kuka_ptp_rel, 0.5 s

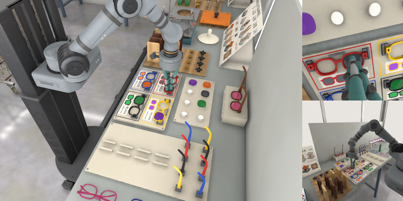R joints 36 -73 43 96 -13 47 -5, 508 150 21, 1 0 -100, 50 -86 0, 8. Torso joints 730. Camera 657 -666 768, -20 67 -72, 96 28 0

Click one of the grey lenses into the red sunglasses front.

PTP_REL {A1 -4.87, A2 8.09, A3 -2.28, A4 -6.90, A5 -3.07, A6 10.96, A7 -6.01}
GRIP(48.5)
